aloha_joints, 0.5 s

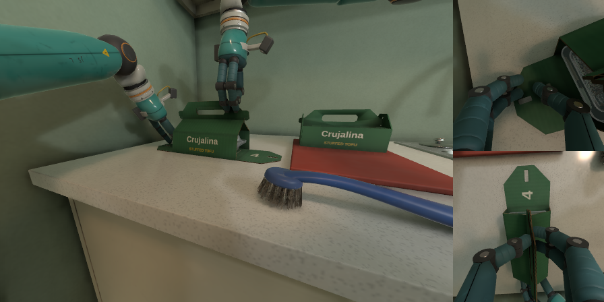R joints 117 78 -81 101 -72 93 104, 493 -255 116, 1 0 -100, -57 82 -1, 0, tips 0 -3 140, 12 12 144, -12 12 144. L joints 94 6 -25 48 -133 75 -127, 669 -146 22, 33 -48 -81, -94 -23 -24, 13, tips 0 15 145, 12 -15 146, -12 -15 146. Torso joints 427. Base. Head -31 14. Camera 181 -48 102, 83 -50 -25, -52 -86 0
[1.647, 0.097, -0.445, 0.839, -2.329, 1.301, -2.222, 0.10, 0.000, 0.015, 0.145, 0.012, -0.015, 0.146, -0.012, -0.015, 0.146, 2.050, 1.354, -1.409, 1.762, -1.265, 1.618, 1.822, 0.00, 0.000, -0.003, 0.140, 0.012, 0.012, 0.144, -0.012, 0.012, 0.144, 0.427, 0.000, 0.000, 0.000, -0.541, 0.250]

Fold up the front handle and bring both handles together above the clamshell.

[1.643, 0.090, -0.452, 0.818, -2.335, 1.292, -2.229, 0.21, 0.000, 0.028, 0.148, 0.012, -0.015, 0.146, -0.012, -0.015, 0.146, 2.042, 1.354, -1.411, 1.762, -1.271, 1.611, 1.819, 0.00, 0.000, -0.007, 0.143, 0.012, 0.011, 0.145, -0.012, 0.008, 0.142, 0.426, 0.000, 0.000, 0.000, -0.539, 0.249]
